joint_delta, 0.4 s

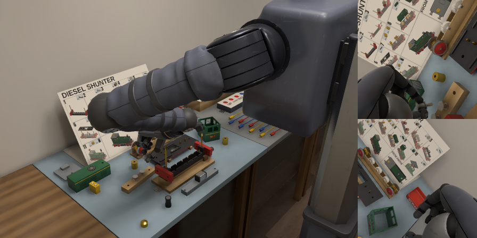R joints 34 82 -52 127 54 -47 33, 439 -300 260, 0 0 -100, 94 35 0, 13, tips 15 27 124, 15 67 126, 7 44 74, -10 40 66, -21 39 59. L joints 61 23 -112 103 8 -89 86, 472 105 96, 17 41 -90, -98 17 -10, 2, tips 15 -34 124, 16 -57 125, 6 -44 67, -10 -42 59, -22 -40 54. Torso joints 819. Base. Camera -257 766 774, 58 -66 -48, -75 -66 0

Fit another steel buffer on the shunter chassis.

R500500500500500499500499t500500500i500500500m500500500l500500500 L432712505645249699745498t501492498i501508498m500499497r500499497l500499498 B500500500
